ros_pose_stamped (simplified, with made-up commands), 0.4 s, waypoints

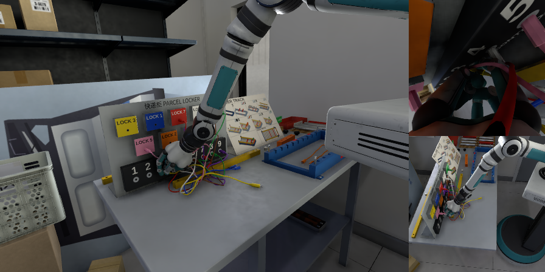R 617 486 56, 43 55 -71, -83 -8 -56, 25, tips 0 16 122, 10 -8 146, -15 -21 75, 12 -15 97, -9 6 143. Base. Camera -131 504 386, 94 -23 -27, -26 -96 -7
pose: {position: {x: 0.6167, y: 0.4856, z: 0.0565}, orientation: {x: -0.735, y: 0.563, z: -0.001, w: 0.378}}
gripper: {position: 0.0249}
thumb: {thumb_x: 0.0000, thumb_y: 0.0164, thumb_z: 0.1223}
index: {index_x: 0.0099, index_y: -0.0081, index_z: 0.1455}
middle: {middle_x: -0.0151, middle_y: -0.0209, middle_z: 0.0749}
ring: {ring_x: 0.0121, ring_y: -0.0148, ring_z: 0.0972}
little: {little_x: -0.0088, little_y: 0.0063, little_z: 0.1429}
base: {forward: 0.0000, left: 0.0000, turn_left: 0.000}

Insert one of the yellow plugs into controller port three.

pose: {position: {x: 0.6227, y: 0.4831, z: 0.0554}, orientation: {x: -0.734, y: 0.563, z: 0.000, w: 0.379}}
gripper: {position: 0.0319}
thumb: {thumb_x: 0.0000, thumb_y: 0.0277, thumb_z: 0.1041}
index: {index_x: -0.0029, index_y: -0.0019, index_z: 0.1372}
middle: {middle_x: -0.0131, middle_y: -0.0179, middle_z: 0.0900}
ring: {ring_x: 0.0120, ring_y: -0.0168, ring_z: 0.0932}
little: {little_x: 0.0052, little_y: 0.0003, little_z: 0.1360}
base: {forward: -0.0001, left: 0.0002, turn_left: 0.001}
